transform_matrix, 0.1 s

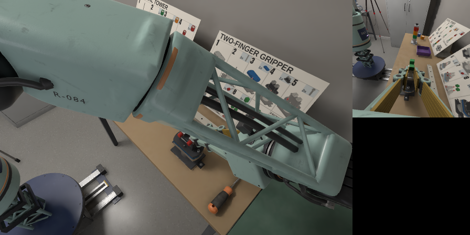R 687 -539 187, 2 79 -61, 100 -2 1, 17. Base. Camera 429 -722 687, 40 44 -80, 73 -69 -1
matrix: 0.004 1.000 0.022 0.687 0.607 -0.019 0.794 -0.539 0.795 0.010 -0.607 0.187; gripper: 0.017
base: 0.000 0.000 0.000

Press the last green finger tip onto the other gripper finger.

matrix: 0.004 1.000 0.022 0.687 0.608 -0.020 0.793 -0.539 0.794 0.010 -0.608 0.186; gripper: 0.030
